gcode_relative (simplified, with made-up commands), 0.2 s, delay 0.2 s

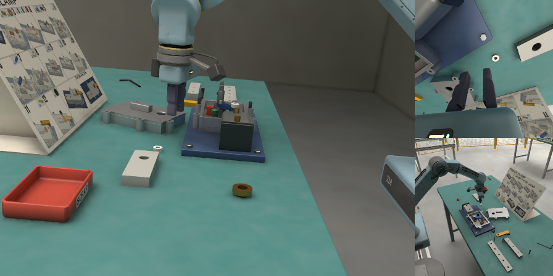R 653 28 83, -1 0 -100, 31 95 0, 25. Base. Camera 571 902 317, 1 -95 -31, -100 -4 8

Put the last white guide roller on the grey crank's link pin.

G91 G1 X3.9 Y5.2 Z-18.6 A0.1 B-0.5 C-0.3 S25.5
